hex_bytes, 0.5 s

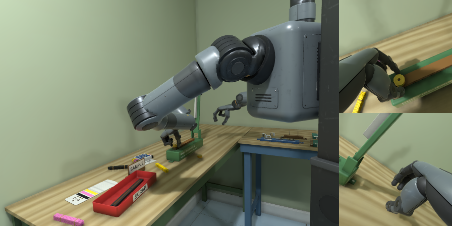R 312 249 1383, -29 94 21, -74 -35 58, 38, tips 17 20 123, 26 74 124, 6 74 124, -13 40 67. L 9 315 1106, 26 93 27, 84 -8 -54, 18, tips 17 -22 124, 26 -70 125, 6 -44 75, -13 -40 66. Camera 392, -1 13 99, 100 5 0

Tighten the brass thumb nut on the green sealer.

8028068038007FF8019A38008008008008008008008008008008008008068038037FF800801E3C8037C38078008317FF800800800800800800
